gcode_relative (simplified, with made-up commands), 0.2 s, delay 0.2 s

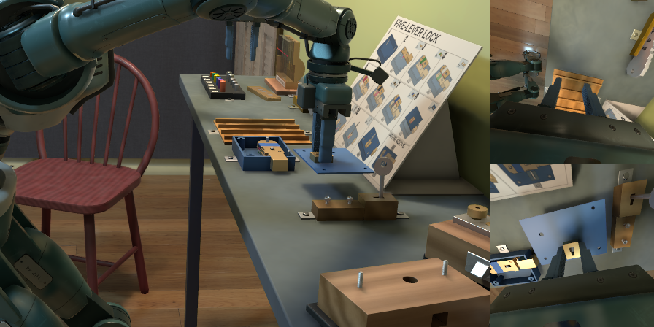R 505 -167 71, 0 0 -100, 8 -100 0, 27. L 443 326 149, 0 1 -100, 100 0 0, 41. Base. Camera 153 -1429 438, 17 94 -29, 99 -16 5

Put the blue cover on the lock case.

T1 G91 G1 X-22.6 Y37.8 Z-0.2 A-0.1 B-0.2 C-1.3 S0.0
